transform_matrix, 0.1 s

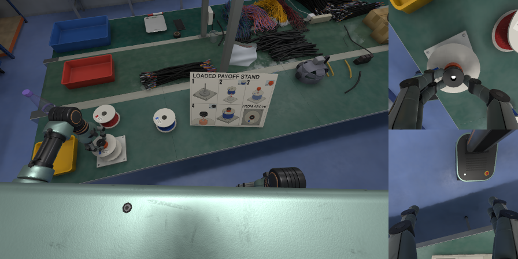R 197 -250 143, 0 0 -100, 0 100 0, 126, tips 0 -75 146, 12 74 147, -12 74 147. L 398 444 127, 0 -1 -100, 98 -21 0, 30, tips 0 25 145, 12 -23 146, -12 -19 146. Base. Camera 114 1 842, 45 1 -89, 2 -100 0
right matrix: -1.000 0.000 0.000 0.197 0.000 1.000 -0.001 -0.250 0.000 -0.001 -1.000 0.143; gripper: 0.126; thumb: 0.000 -0.075 0.146; index: 0.012 0.074 0.147; middle: -0.012 0.074 0.147
left matrix: 0.212 0.977 0.000 0.398 0.977 -0.212 -0.006 0.444 -0.006 0.001 -1.000 0.127; gripper: 0.030; thumb: 0.000 0.025 0.145; index: 0.012 -0.023 0.146; middle: -0.012 -0.019 0.146
base: 0.000 0.000 0.000

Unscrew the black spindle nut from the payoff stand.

right matrix: -1.000 0.000 0.000 0.197 0.000 1.000 -0.002 -0.250 0.000 -0.002 -1.000 0.143
left matrix: 0.322 0.947 -0.002 0.398 0.947 -0.322 -0.006 0.446 -0.006 0.000 -1.000 0.127; gripper: 0.032; thumb: 0.000 0.027 0.145; index: 0.012 -0.025 0.146; middle: -0.012 -0.021 0.146
